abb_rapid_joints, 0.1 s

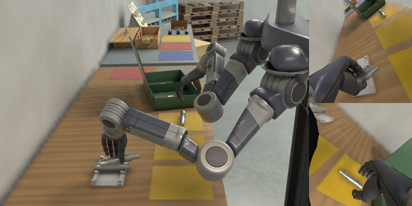R joints -37 56 87 141 -27 -116 -78, 330 -286 952, -1 0 -100, 100 0 -1, 50, tips 15 14 124, 21 79 126, 4 79 125, -12 80 122, -28 81 109. L joints 35 64 -55 65 81 -87 -56, 574 173 933, -1 0 -100, -25 97 0, 20, tips 16 -30 124, 21 -65 125, 5 -65 125, -12 -63 121, -28 -62 109. Torso joints 565. Base. Camera 387 1178 1542, 6 -92 -38, -100 -5 -4
T_ROB_R: MoveAbsJ [-37.4,56.0,87.3,140.6,-27.4,-115.7,-78.0], vmax, fine, tool0;
T_ROB_R: g_MoveTo 49.9;
T_ROB_R: Set_thumb [15.3,14.5,124.3];
T_ROB_R: Set_index [21.2,79.3,125.8];
T_ROB_R: Set_middle [3.9,79.3,125.4];
T_ROB_R: Set_ring [-12.1,79.5,121.7];
T_ROB_R: Set_little [-27.8,81.4,109.4];
T_ROB_L: MoveAbsJ [35.0,64.2,-54.6,64.8,81.4,-86.9,-56.4], vmax, fine, tool0;
T_ROB_L: g_MoveTo 19.8;
T_ROB_L: Set_thumb [16.2,-30.3,124.0];
T_ROB_L: Set_index [21.0,-65.3,125.2];
T_ROB_L: Set_middle [4.6,-64.9,125.2];
T_ROB_L: Set_ring [-12.3,-62.6,121.2];
T_ROB_L: Set_little [-28.0,-62.1,109.2];
Set_torso [565.0];
Set_base [0.0,0.0,0.0];

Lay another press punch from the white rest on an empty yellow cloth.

T_ROB_R: MoveAbsJ [-37.4,56.0,87.4,140.6,-27.2,-115.6,-78.1], vmax, fine, tool0;
T_ROB_R: g_MoveTo 50.0;
T_ROB_R: Set_thumb [15.4,14.8,124.3];
T_ROB_R: Set_index [21.1,79.4,125.7];
T_ROB_R: Set_middle [4.0,78.9,125.4];
T_ROB_R: Set_ring [-12.1,79.7,121.7];
T_ROB_R: Set_little [-26.9,81.4,109.2];
T_ROB_L: MoveAbsJ [40.0,59.8,-55.4,75.9,76.9,-84.9,-45.2], vmax, fine, tool0;
T_ROB_L: g_MoveTo 5.2;
T_ROB_L: Set_thumb [17.9,-61.6,110.5];
T_ROB_L: Set_index [20.3,-47.3,119.1];
T_ROB_L: Set_middle [4.9,-54.7,121.0];
T_ROB_L: Set_ring [-12.6,-59.2,120.1];
T_ROB_L: Set_little [-27.9,-62.7,109.2];
Set_base [-0.1,-0.1,0.0];
